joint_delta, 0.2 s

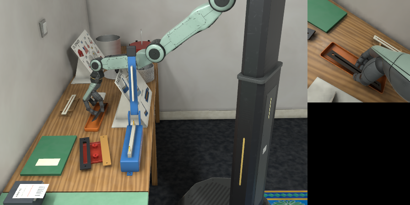R joints -21 44 37 10 -71 -12, 675 280 40, -43 -12 -90, 74 52 -42, 20, tips 20 37 148, 31 76 150, 8 76 149, -13 52 67. Torso joints 719. Base. Camera -575 1413 941, 54 -71 -46, -81 -59 -4

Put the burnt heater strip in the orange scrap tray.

R500504485500512498485t502523492i498489497m500489496r500500500 B500500500
